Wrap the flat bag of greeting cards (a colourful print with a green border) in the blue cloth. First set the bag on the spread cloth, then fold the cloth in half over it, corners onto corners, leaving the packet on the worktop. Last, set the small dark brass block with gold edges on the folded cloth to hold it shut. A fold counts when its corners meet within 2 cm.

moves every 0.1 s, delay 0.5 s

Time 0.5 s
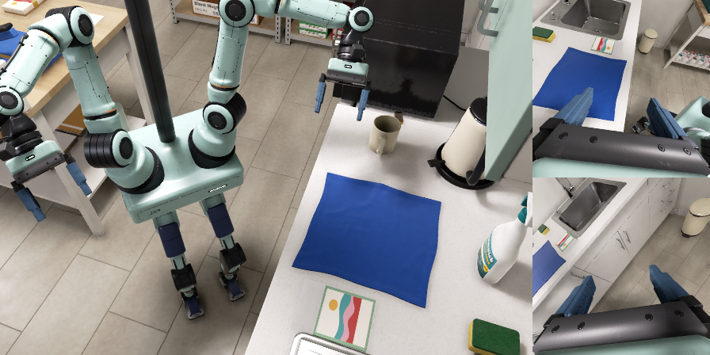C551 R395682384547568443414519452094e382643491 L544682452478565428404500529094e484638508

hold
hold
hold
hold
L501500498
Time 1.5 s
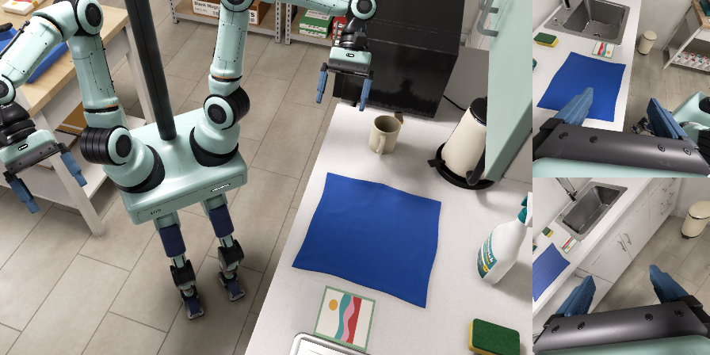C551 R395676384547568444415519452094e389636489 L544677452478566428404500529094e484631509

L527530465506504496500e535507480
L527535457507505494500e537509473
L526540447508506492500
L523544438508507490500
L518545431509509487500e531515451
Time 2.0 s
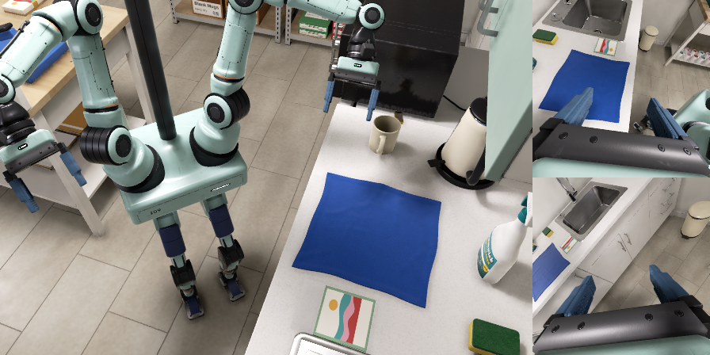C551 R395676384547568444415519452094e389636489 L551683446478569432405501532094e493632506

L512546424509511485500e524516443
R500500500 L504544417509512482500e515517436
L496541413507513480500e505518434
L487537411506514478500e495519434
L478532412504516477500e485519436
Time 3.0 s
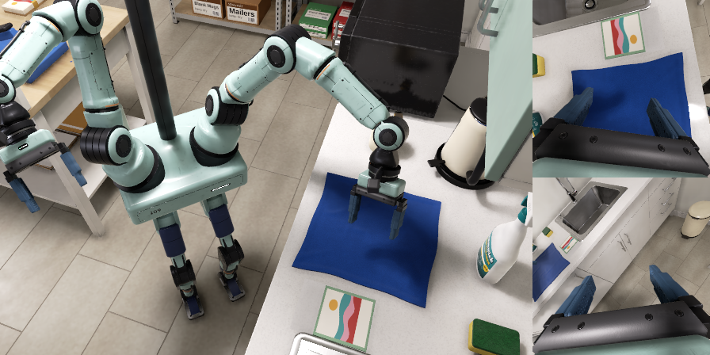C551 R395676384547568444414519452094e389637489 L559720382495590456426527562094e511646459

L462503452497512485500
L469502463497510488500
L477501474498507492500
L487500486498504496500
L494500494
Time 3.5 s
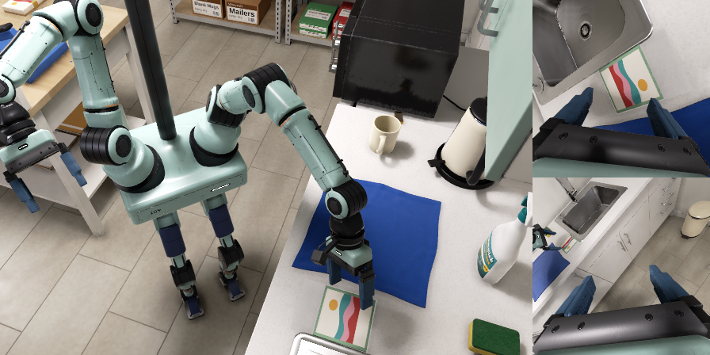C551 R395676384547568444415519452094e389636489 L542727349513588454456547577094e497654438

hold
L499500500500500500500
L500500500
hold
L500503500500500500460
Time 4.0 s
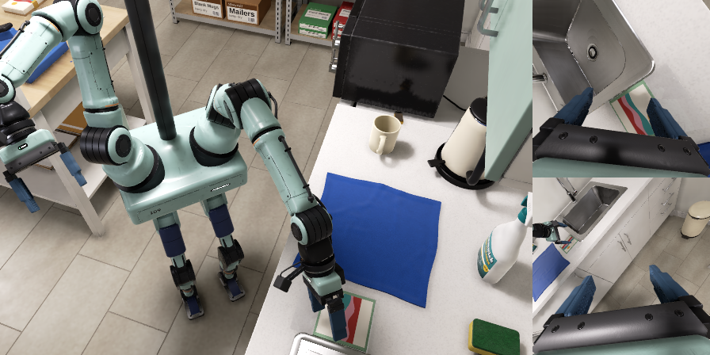C551 R395676384547568444415519452094e389636489 L532727338519584450470554579094e489657432

L499510499500500500460
L497518497500500500460
L496527496
L496530496501500500500
L498528498
L500523499
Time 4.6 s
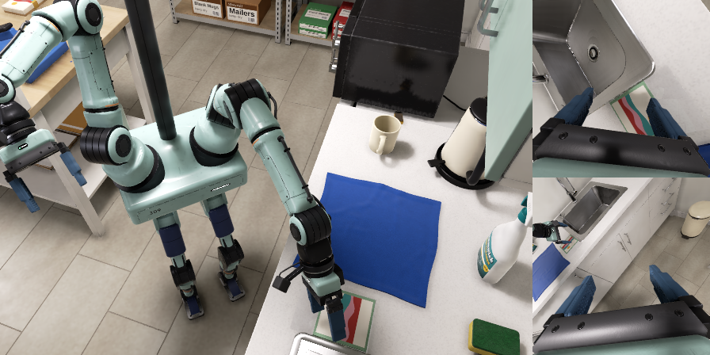C551 R395676384547568444415519452094e389636489 L532728338519584450470554579064e489657432

L501516502
L501516504
L503516507
L504516509
L504515510
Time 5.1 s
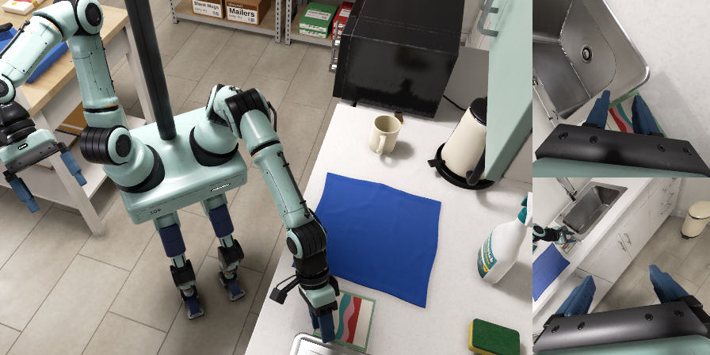C551 R395676384547568444415519452094e389636489 L530739337519585450470553579039e489661428

L505515511
hold
L505516512
L506516513
hold
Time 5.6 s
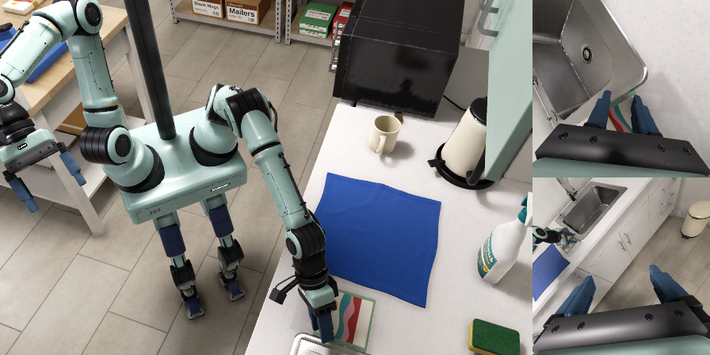C551 R395677384547568444415519452094e389636489 L530740337519583448470555578036e490660429

L506516514
hold
hold
hold
hold
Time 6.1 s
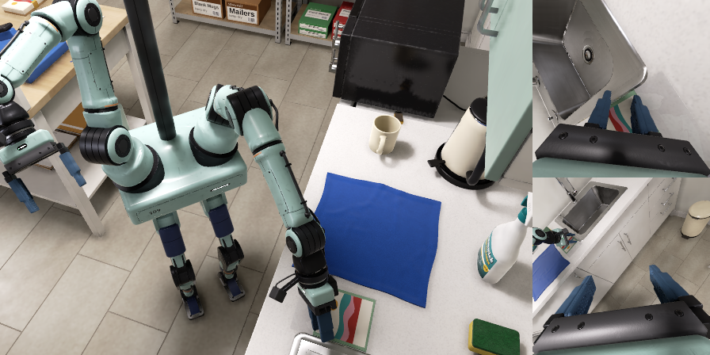C551 R395677384547568444415519452094e389636489 L530740337519582447471557577036e491659430

hold
L506516514
hold
hold
hold
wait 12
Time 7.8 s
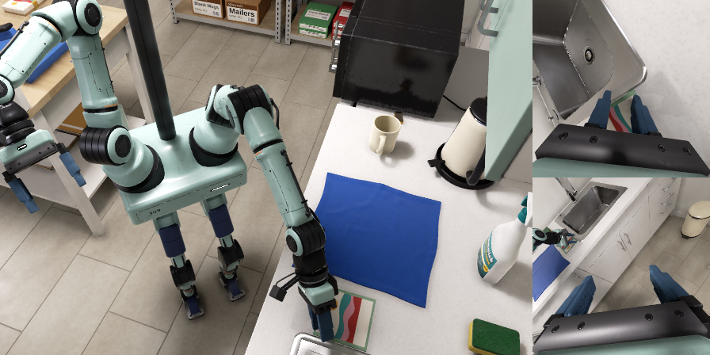C551 R395677384547568444415519452094e389636489 L530740338519582446471557577036e491659431

hold
hold
hold
hold
hold
hold
hold
hold
L506516513
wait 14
L506516513
hold
hold
hold
hold
hold
hold
hold
hold
hold
L506516513
hold
hold
hold
hold
hold
hold
L507516513
hold
hold
hold
hold
hold
L507517513
hold
hold
hold
hold
hold
hold
hold
L507517513
hold
hold
hold
hold
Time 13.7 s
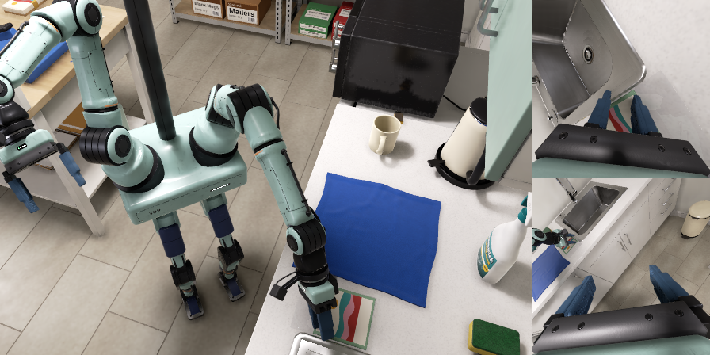C551 R394676384547568444415519452094e389636489 L530740338518582446470557577036e491659431

hold
hold
L501514504
L498511503
L490509504
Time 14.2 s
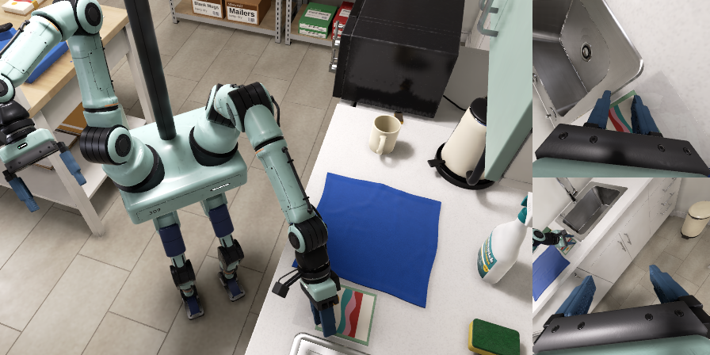C551 R395676384547568444415519452094e389636489 L532740340519583448470555578037e491658431

L480507506
L469507508
L463508510
L462508512
L462508513
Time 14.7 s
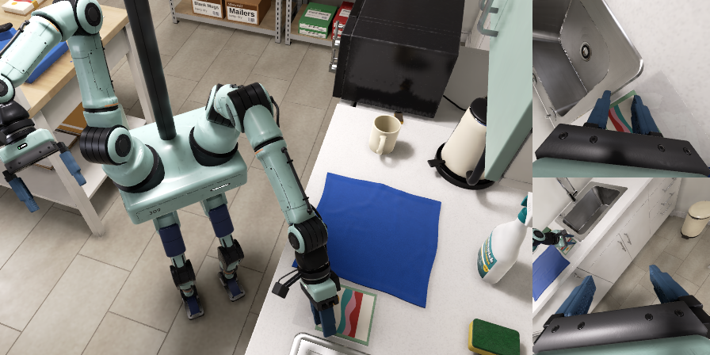C551 R395676384547568444415519452094e389636489 L532739340519584449471555578038e490658431

L463508514501500501500
L463508514
L469508512
L477508509
L487508505
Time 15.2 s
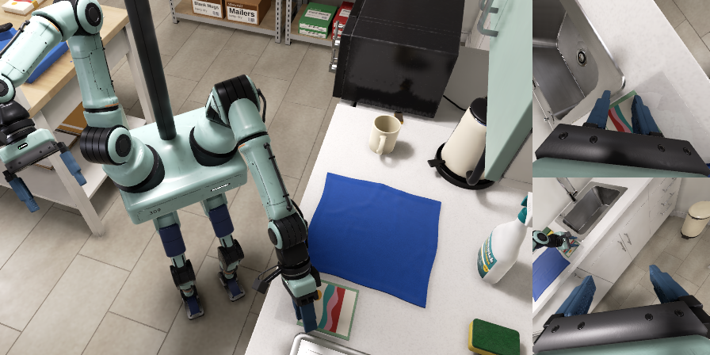C551 R395676384547568444415519452094e389636489 L518739344519584450471554579038e481652434

L493508503
hold
hold
hold
L497503502
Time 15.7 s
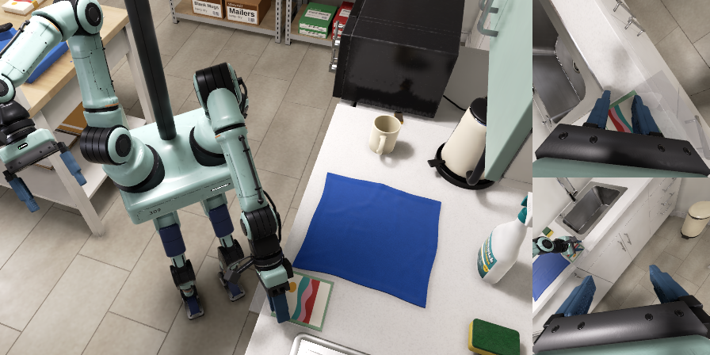C551 R395676384547568444415519452094e389636489 L506739348519584449471554579038e473649437

L496498502500500501505
L493489504495499501500
L489483507490497502505
L483480512484495502500
L479486518481495502505
L476492523480494501500
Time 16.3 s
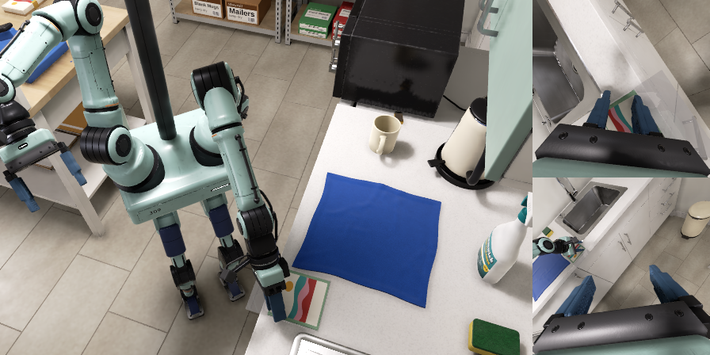C551 R395676384547568444415519452094e389636489 L505739349519584450471554579039e472648438

L476496525479494501504
L476498526479494502500
L478501525479494502500
L483510521479494502500
L490520515479494501500e487520469
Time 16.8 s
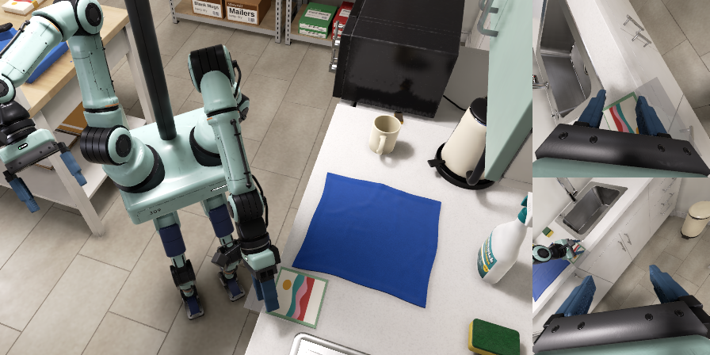C551 R395676384547568444415519452094e389636489 L498733354520573435465568565053e471640448

L498529508480495501500e484533454
L505530503482496501500e486540450
L516523498487497501500e498534461
L525513495e510522476
L527505493e516510489
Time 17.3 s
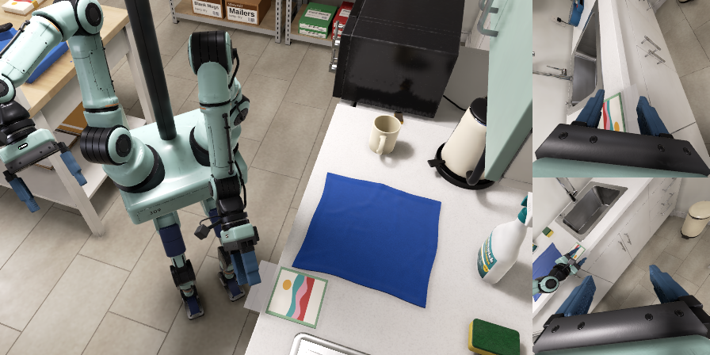C551 R395676384547568444415519452094e389636489 L488734365526549417458584535057e469641448

L523500493499500500495e515503496
L513493496e510496504
L505486498500500500477e505490511
L500478500e504482519
L500472500500500500487e505478524
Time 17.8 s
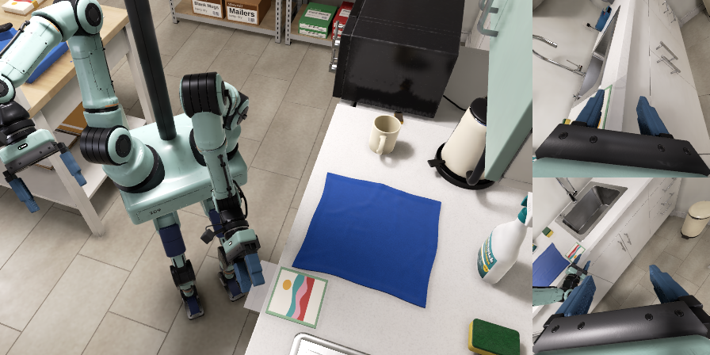C551 R395676384547568444415519452094e389636489 L494744365530531410455588515057e469653433

L502468499e507477528
L506467499500500500490e509478529
L507471498
L507476498
L505485498
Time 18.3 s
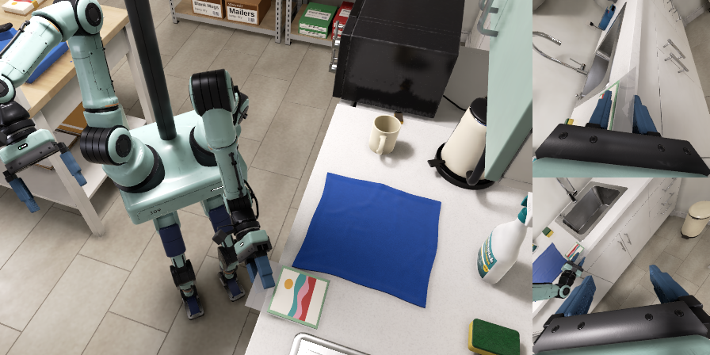C551 R395676384547568444415519452094e389636489 L499738364530530410455588515021e472648438

hold
hold
L500500500500500500495
hold
hold
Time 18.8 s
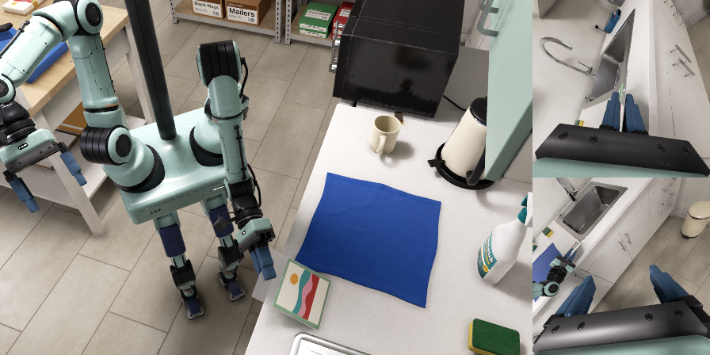C551 R395676384547568444415519452094e389636489 L501725363530530410455588515011e476640449

hold
hold
hold
hold
hold
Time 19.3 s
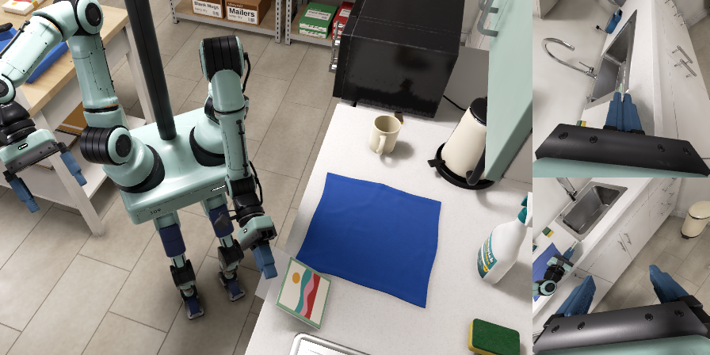C551 R395676384547568444415519452094e389636489 L501724363530530410455588515004e476640449

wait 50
L499494499
L501488499500499500500
L508480500500496500500
L518477502500491499500
L529479505500485499500
L537484508500481499500e488497506
L542490511500478499500
L542495512500477499500
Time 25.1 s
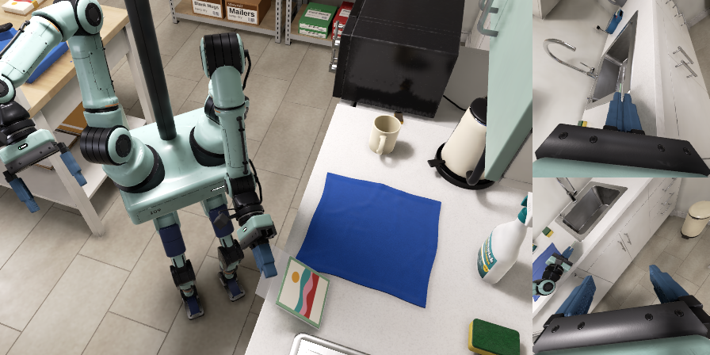C551 R395676384547568444415519452094e389636489 L502721362532530410455588514004e477638453

L542499513500477499500
L542501513500478499500
L542502513500478498500
L541502512500477498500
L540502512500477499500e483516476
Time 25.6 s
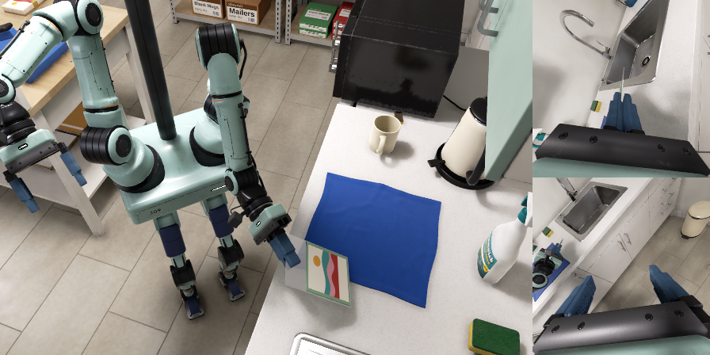C551 R395676384547568444415519452094e389637489 L518714366556530423454589501004e473637455

L540502512500477499500
L540501513500478499500
L540502513501478499500
L540501513501478499500
L539501513501477499500
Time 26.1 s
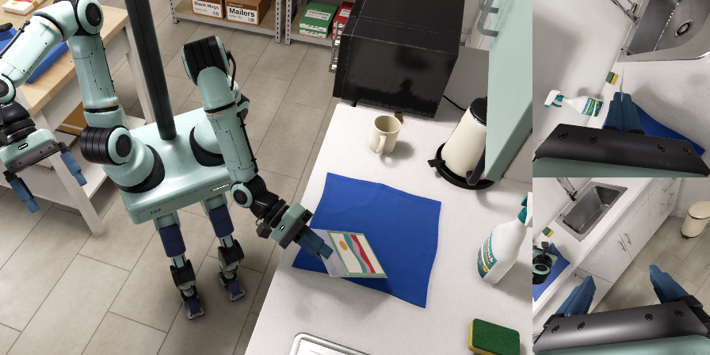C551 R395676384547568444415519452094e389636489 L537715372580529448458590485004e466642446

L538502513500477499500
L538502513500478499500
L538502513501478499500
L537503513501478499500
L535507513501480500500
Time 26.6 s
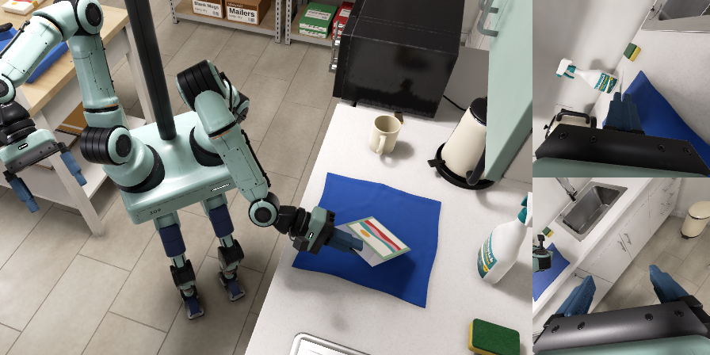C551 R395676384547568444415519452094e389636489 L556715377594528479467590473004e467651435

L533512512501483500500
L530519510501487500500
L525524507500490499500
L516522504500494499500
L508517502500497500511
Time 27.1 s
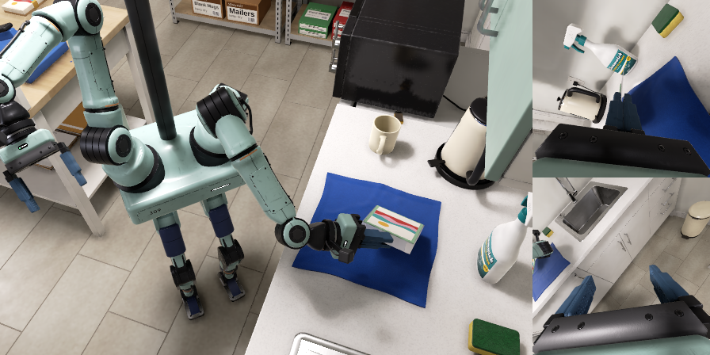C551 R395676384547568444415519452094e389636489 L573717383596527513480591464004e478661426

L502510500499499501500
L500506499497500501512
L499506497492500503500
L498509495487500505506e500494503
L497512493483500507500
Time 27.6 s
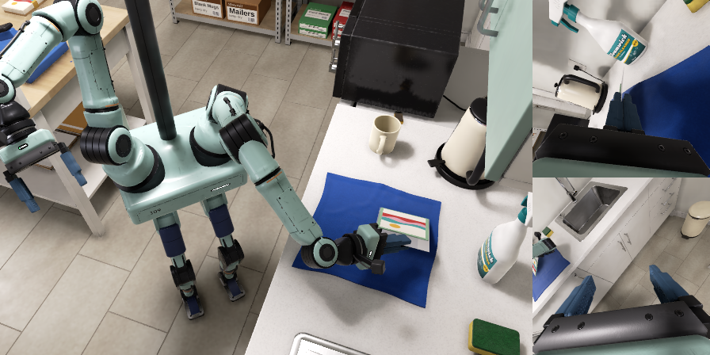C551 R395676384547568444415519452094e389636489 L583726386593526528485591462009e487673420

L497513492481500507506
L497514491480500507500
L496514490480500507500
L495511487485500506500
L493505483490500504503
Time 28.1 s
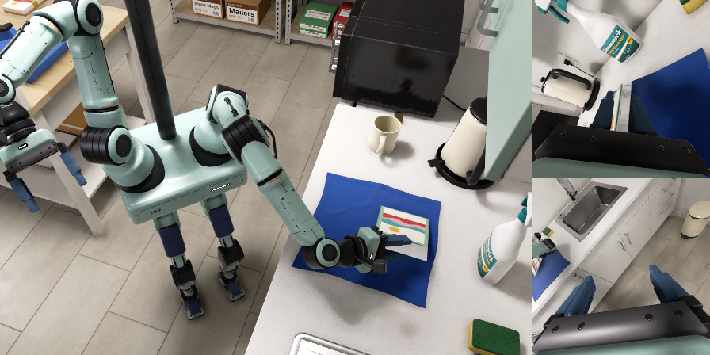C551 R395676384547568444415519452094e389636489 L583730385591535524481584450027e488672421

L493495482495501502500
L494485484
L496480488
L498481493
L499487497
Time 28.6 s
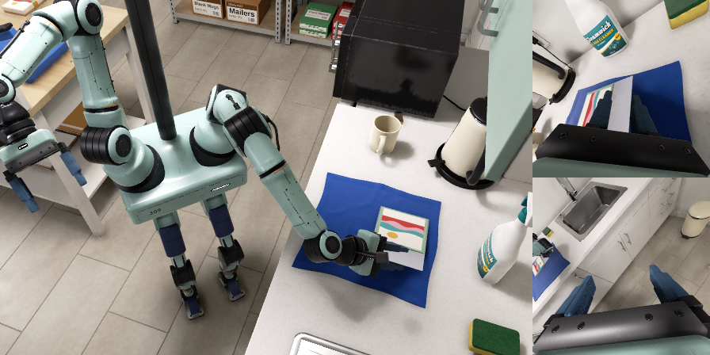C551 R395676384547568444415519452094e389636489 L581735379587548513473566430036e490669423

hold
hold
hold
R504498494498498499500 L498499507499499502500
R510496485496496498492 L495498515497499504500
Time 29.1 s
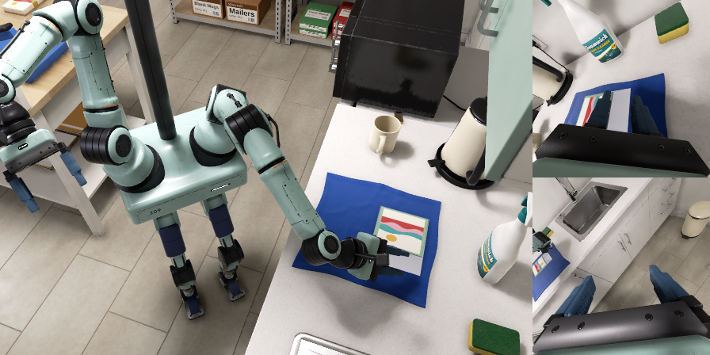C551 R395676384547568444415519452094e389636489 L579728374586549511472564429036e490667424

R520492471492493496500 L488495529495498507500
R529489460489490494486 L483493542493497510500e494457534
R537488453487489493500 L479492552491497513500e496451545
R542488452487489493493 L477494557490497514500
R547490453487491493500 L476497558490496515500
R549493455488492493494 L476501559491496515500
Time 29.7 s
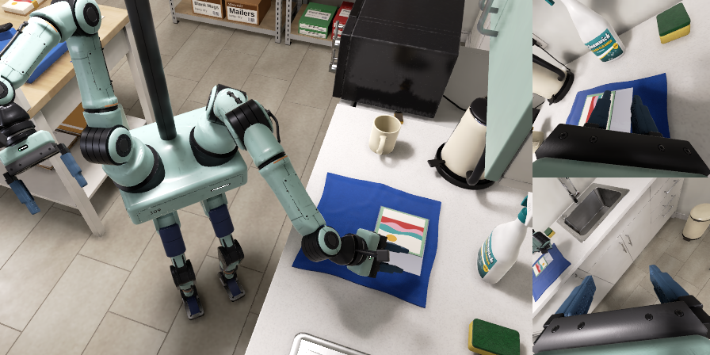C551 R397675381550565443416519448086e385635486 L577727378585552511471562427036e490662428

R552497458489493493500 L476502559491496515500
R554500462491494494493 L475503558490496515500
R555504467493495495500 L476504557490496515500
R556508472494496496494 L476506557491496515503
R558513478496496498500 L477508557491496514500
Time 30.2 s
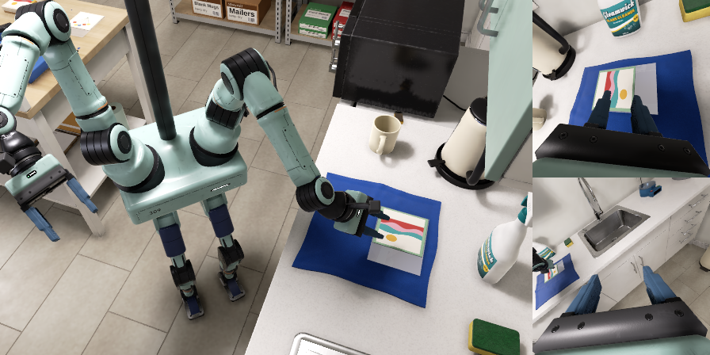C551 R415671360565549442428515433067e373632466 L568724402572569505464544418036e490641453

R560517482497496499494 L476510556491496514500
R560520488499497501500 L477512555491497514500e532538597
R560524493500497502495 L478513553491497513500e518541588
R559527499501497504500 L483510542493497510500e507534567
R558529504501496505500 L489507529496498507500e499523544
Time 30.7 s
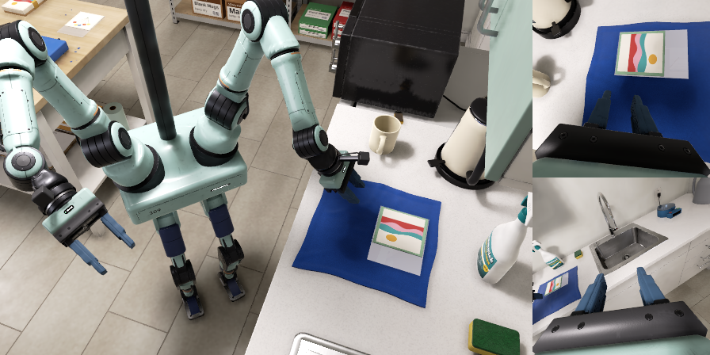C551 R439672344574536443435512425054e371632443 L556726428554584497461522411039e505636493

R556532509502496507500 L495503515498499504500
R553534514503496507500 L498502507500499502500
R547531518503496507500e529507478
R541529519503496507497e534502489
R537528519503496508497e539499499
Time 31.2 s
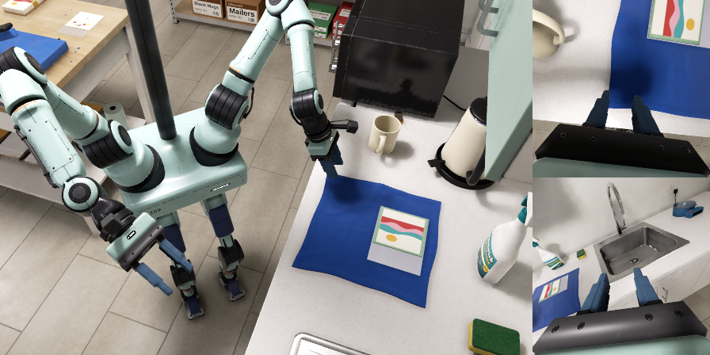C551 R467683340575539447439510421043e378635423 L547731450537592486463502407039e514651529

R536530524503495508500e544498506 L501500500
R537533529504495509500e550499511
R538537536504494511500e555499518
R536537538504493512500
R534538541504492513500
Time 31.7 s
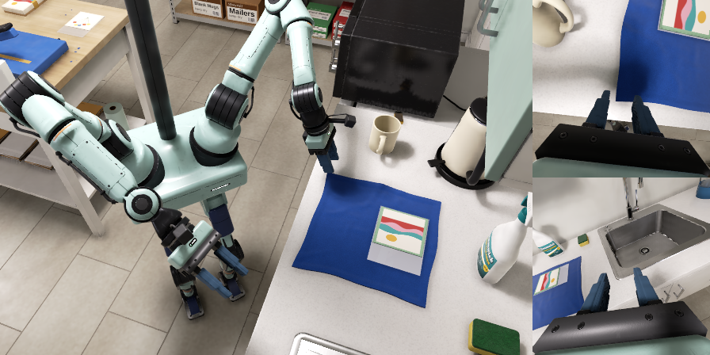C551 R489698346574549454444507418040e392638414 L546732453535593486463500407039e513652531

R531539544504492513500
R527538546503492513500
R523536546503492513500
R517529537503493510500
R512520526502495507500
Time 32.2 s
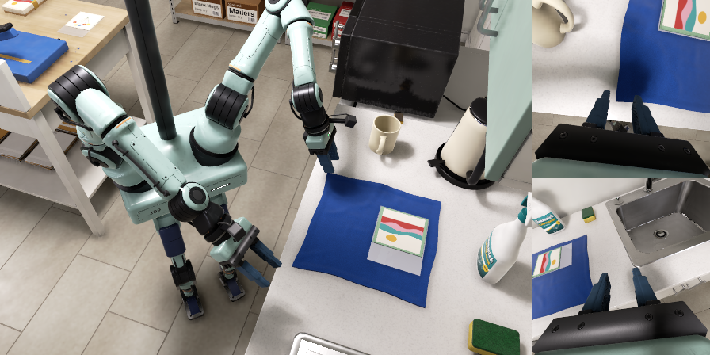C551 R506713361569563464451504413040e416638422 L546732453535593486463500407039e513652530

R505510513501497504500
R502504506
R500501501
hold
hold
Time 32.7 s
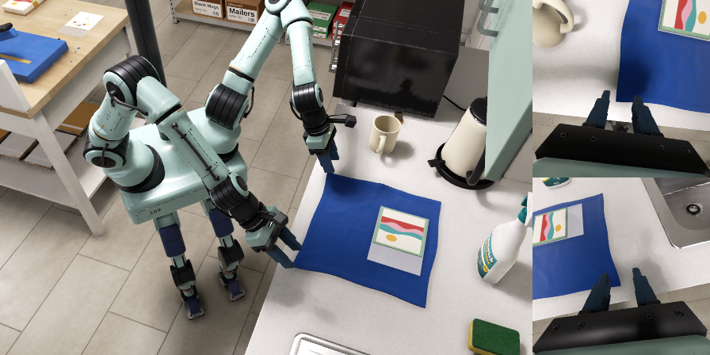C551 R517729380559577476462500408040e434642433 L546732453535593486463500407039e513652530

R502507499 L501507498
R504515498 L502515497
R506524497 L504524495
R506527497 L504527494e506491478
R504523498 L503523496
R502515499 L501515498
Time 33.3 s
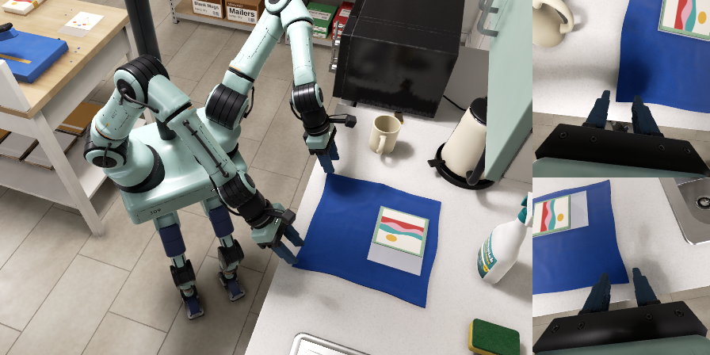C551 R518731382558579477464500407040e436643434 L546732453535593486463500407039e514652530

R501507502 L500507499
R500504503500500500491 L498504498500500500492
R501504504 L498504497
R502504504500500501488 L498504496501499500489
R502504505 L498504496
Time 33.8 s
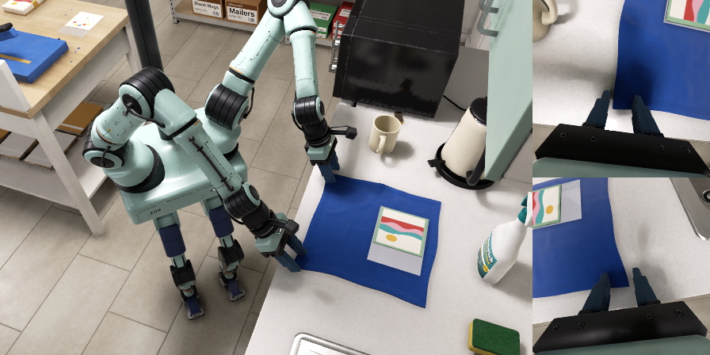C551 R520741381557579477463500407040e438647427 L547742451535593487463500407039e515649522

R502504505500500501490 L499504496501500501490
R502504505 L499504495
R501504504500500501495 L499504496501500500494
R502504505500500501495 L498504495500500500494
R501504504 L499504496
